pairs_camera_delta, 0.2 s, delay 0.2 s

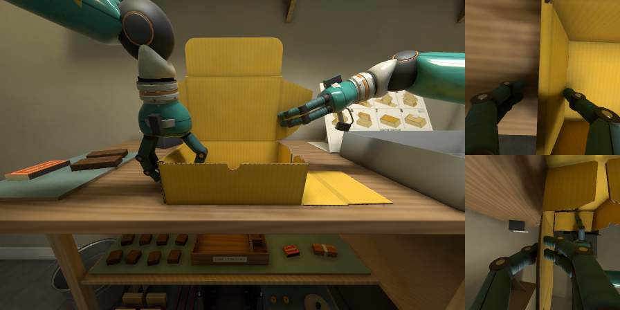R 131 -92 389, -89 32 32, -18 38 -91, 0, tips 0 -7 143, 12 7 144, -12 7 144. L -119 36 332, 0 86 50, 100 1 -2, 61, tips 0 41 145, 12 -34 146, -12 -39 146. Base. Head 0 17. Camera 169, 0 -96 -30

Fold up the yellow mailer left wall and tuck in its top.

R: position x=-1 y=+7 z=+2 rotation rx=-0.4 ry=+0.2 rz=-0.6 thumb thumb_x=+0 thumb_y=+24 thumb_z=-15 index index_x=+0 index_y=-23 index_z=-14 middle middle_x=+0 middle_y=-14 middle_z=-6 | L: position x=+0 y=+4 z=+0 rotation rx=+1.3 ry=-0.2 rz=-0.1 grip=-15 thumb thumb_x=+0 thumb_y=-8 thumb_z=+0 index index_x=+0 index_y=+6 index_z=+0 middle middle_x=+0 middle_y=+8 middle_z=+0 | base forward=+0 left=+0 turn_left=+0.0
